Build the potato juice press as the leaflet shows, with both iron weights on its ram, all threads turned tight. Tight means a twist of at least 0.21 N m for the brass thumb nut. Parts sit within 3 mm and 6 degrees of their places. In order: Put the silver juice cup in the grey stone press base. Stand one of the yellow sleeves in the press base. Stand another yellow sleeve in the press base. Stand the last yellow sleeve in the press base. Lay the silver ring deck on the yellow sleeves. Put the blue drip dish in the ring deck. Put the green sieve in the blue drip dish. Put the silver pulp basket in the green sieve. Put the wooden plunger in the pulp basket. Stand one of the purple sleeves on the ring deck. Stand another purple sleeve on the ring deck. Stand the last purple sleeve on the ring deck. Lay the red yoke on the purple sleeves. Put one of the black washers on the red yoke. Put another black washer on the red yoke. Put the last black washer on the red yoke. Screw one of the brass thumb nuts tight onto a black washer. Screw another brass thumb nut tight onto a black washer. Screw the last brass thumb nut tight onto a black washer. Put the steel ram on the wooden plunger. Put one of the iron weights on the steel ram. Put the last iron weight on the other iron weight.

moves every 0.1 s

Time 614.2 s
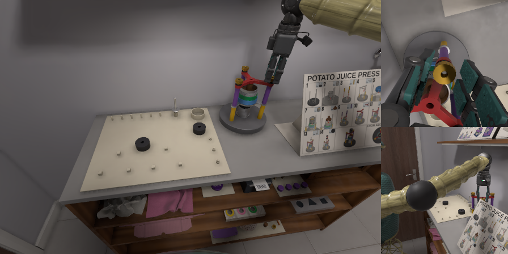C541 R578572402500600500473500404039e651533309 E497541

R499500500500449500500e501508503
R499500500501448500500
R499500499500449500500e502508502
R499499499500449500500
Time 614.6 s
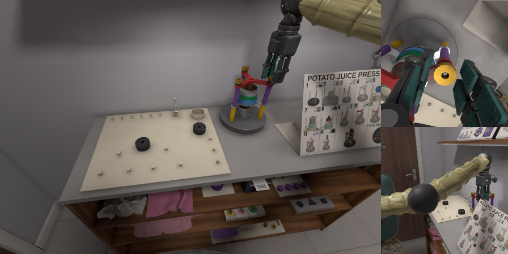C541 R578573402500600500548500412039e652536310 E497541

R499500500500449501500e501508503
R500500500500448501500
R500499500500449500500e501507502
R499499500500449500500
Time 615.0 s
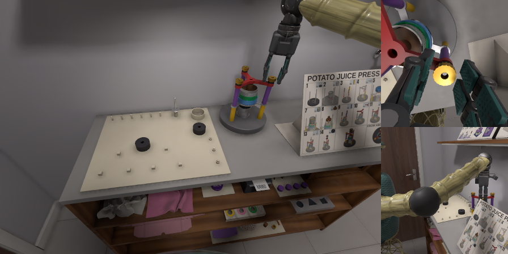C541 R578573402500600500592500462039e652539311 E497541

R499500500500449500500
R499500500500449500500e501507502
R500499499500460501500
R500500500500481500500
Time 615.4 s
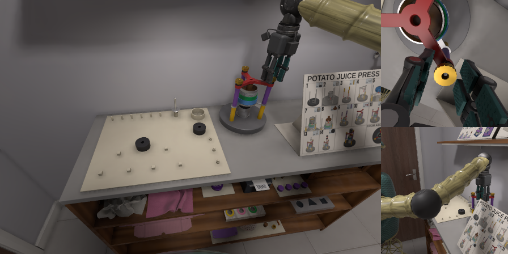C541 R578573402500600500592500540039e652542312 E497541

R499499500500495500500
hold
hold
R500500499500501500478
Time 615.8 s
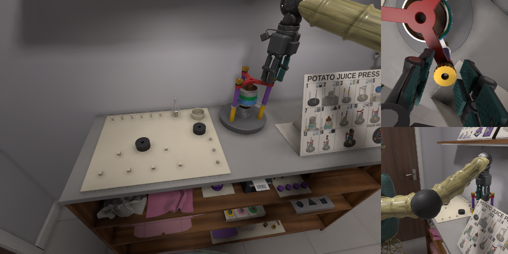C541 R578573402500600499590500544039e652542312 E497541

hold
hold
hold
hold
R499499500
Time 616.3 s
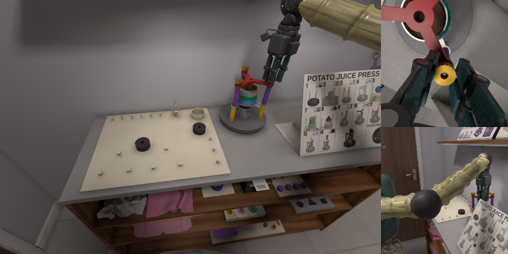C541 R578573402500600500590500544026e652542312 E497541

R499499500500511500500
R499499500500532500500e500497499
R499499500500546499500
R499499500500551499500e499494498
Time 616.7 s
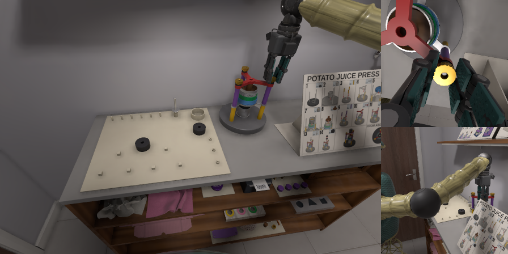C541 R578573402500600500600500495026e652540311 E497541

R498499500500551499500
R498499500500552499500e499495499
R498499500500551499500
R498499500500551499500
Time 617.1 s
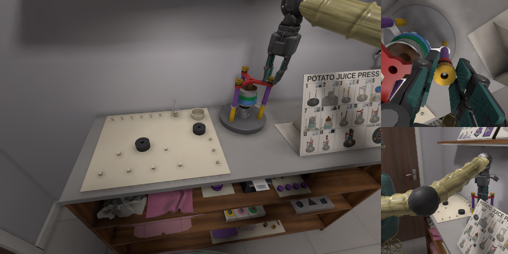C541 R578573402499600500568500427026e652538310 E497541

R498499500499552499500e498494499
R498499500499552499500
R498499500499551500500
R498499500500551500500e499494498
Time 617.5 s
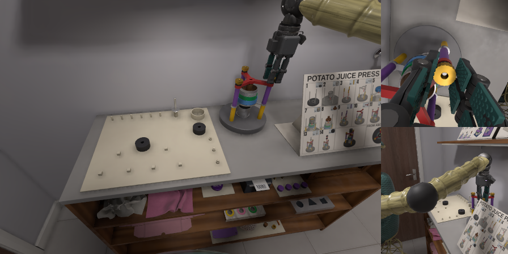C541 R578573402499600500498500400026e651534309 E497541

R498499500500551499500
R498499500500552499500e498493498
R498499500500552500500
R498499500500551500500e498492498
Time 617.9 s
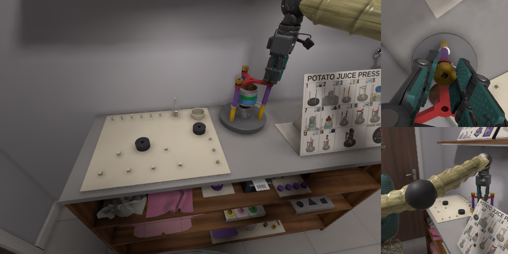C541 R578573402500600500428500431026e651531308 E497541

R498499500500551500500
R498499500500551500500e497492499
R498499500500551499500
R498499500499552499500e497492498
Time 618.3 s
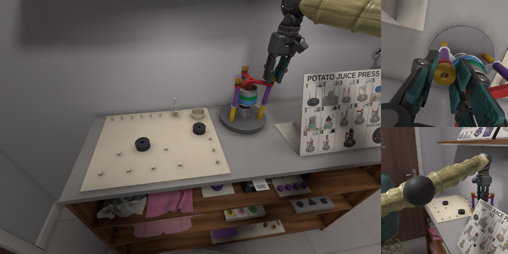C541 R578573402500600500400500500026e650528306 E497541

R498499500500552500500
R498499500500551500500e497490497
R498499500500551499500
R498499500500552499500e496490498
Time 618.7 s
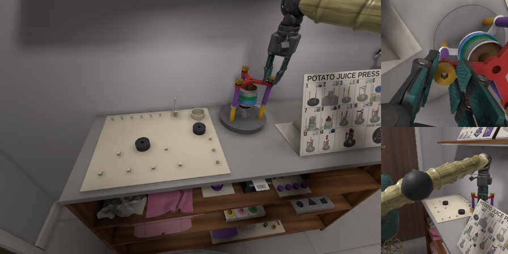C541 R578573402500600501429500570026e649523305 E497541

R498499500499551500500
R498499500499551500500e495490498
R498499500500552499500
R498499500500552499500e495489498
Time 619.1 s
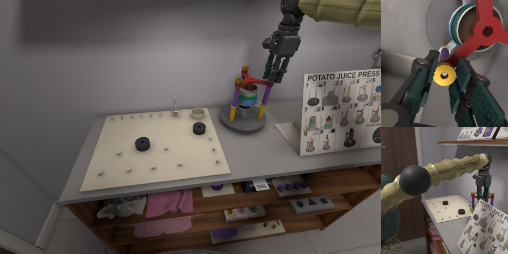C541 R578573402500600500498500600026e647519304 E497541

R498499500500549500500
R498499500500546500500e495489498
R498499500500536500500
R498499500500522500500
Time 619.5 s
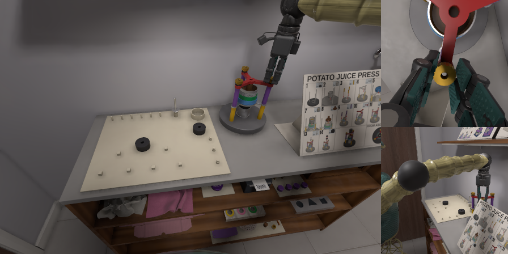C541 R578573402500600500555500583026e645515303 E497541

R498499500500510500513
hold
hold
hold
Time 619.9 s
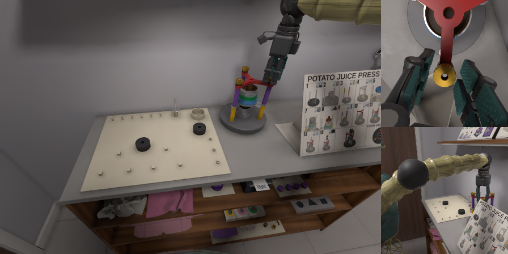C541 R578573402500600500559500580039e645514302 E497541

R500500500500488500500e502506502
R500500500500468500500
R500500500500454500500e506513504
R499499500500449500500
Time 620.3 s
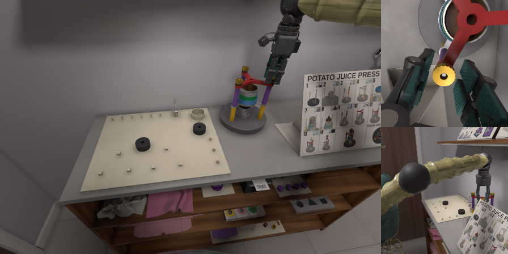C541 R578573402500600500513500599039e646517303 E497541

R499500500500448500500e505513504
R499500499500449500500
R500500500500449501500e505512503
R500500500500449501500
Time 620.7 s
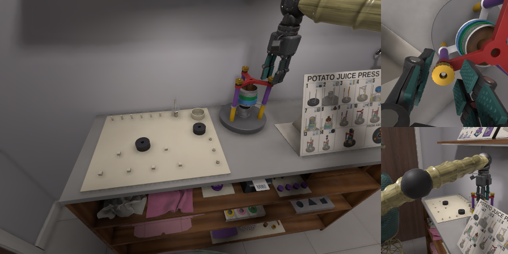C541 R578573402500600500440500580039e648522305 E497541

R500500500500448500500e504512504
R499500499500448500500
R499500500500449500500e503510503
R499499500500449500500
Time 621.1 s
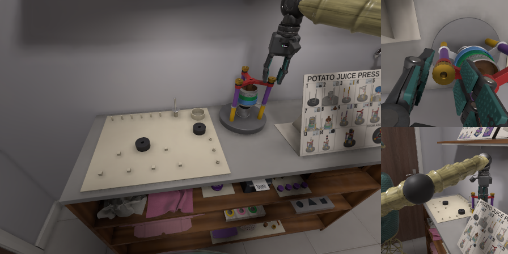C541 R578573402500600500401500515039e650526306 E497541

R499500500500449500500e502510503
R499499499500449500500
R500500499500449500500e503510503
R500499500500448501500
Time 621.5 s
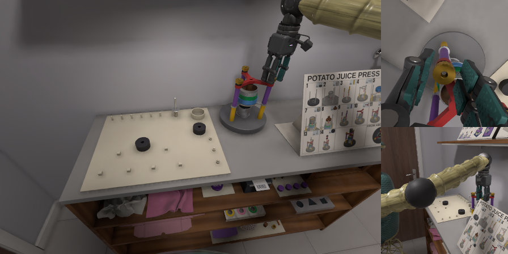C541 R578573402500600500419500442039e651530308 E497541

R499500500500449501500e502509503
R499500500500449500500
R499500500501448500500e501508503
R499499500501448500500
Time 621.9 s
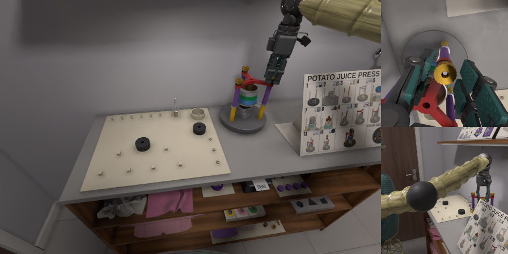C541 R578573402500600500483500402039e651533309 E497541

R500499499500449500500e501508503
R499499499500449500500
R499500500500448500500e501508503
R499500500500448501500
